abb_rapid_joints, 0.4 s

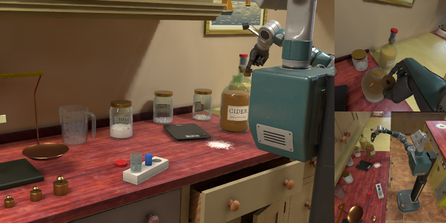R joints 86 82 -60 92 60 -85 77, 540 -529 1223, 36 17 -92, 42 -91 0, 24, tips 14 20 124, 16 72 125, 6 45 63, -10 43 56, -22 42 51. Torso joints 750. Base. Camera -440 976 1452, 68 -69 -24, -71 -71 3
MoveAbsJ [86.0,81.9,-59.6,92.3,60.2,-85.1,77.1], vmax, fine, tool0;
g_MoveTo 23.6;
Set_thumb [13.9,19.9,124.0];
Set_index [15.8,72.2,125.1];
Set_middle [6.3,44.8,62.6];
Set_ring [-10.0,43.4,55.7];
Set_little [-21.9,41.9,51.1];
Set_torso [750.5];
Set_base [0.0,0.0,0.0];

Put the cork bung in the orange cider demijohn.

MoveAbsJ [89.9,82.0,-63.2,89.3,60.6,-83.6,75.0], vmax, fine, tool0;
g_MoveTo 8.5;
Set_thumb [15.0,34.7,121.1];
Set_index [17.2,58.0,121.9];
Set_middle [6.3,44.8,62.5];
Set_ring [-10.3,42.8,55.8];
Set_little [-21.5,42.0,51.3];
